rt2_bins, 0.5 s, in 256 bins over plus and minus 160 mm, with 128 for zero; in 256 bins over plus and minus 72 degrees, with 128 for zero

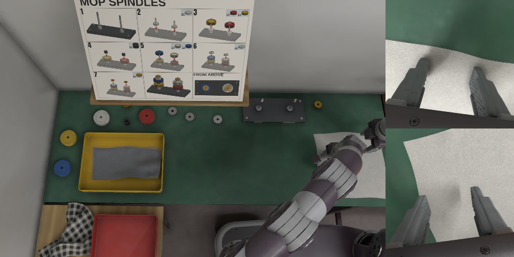R 433 -346 60, 0 0 -100, -100 8 0, 55. L 374 -202 13, 0 1 -100, 100 -8 0, 56. Base. Camera 114 309 1287, 32 -2 -95, -7 -100 -1

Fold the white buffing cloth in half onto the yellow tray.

0 128 128 128 128 128 128 106 129 149 128 128 128 128 103 128 128 128
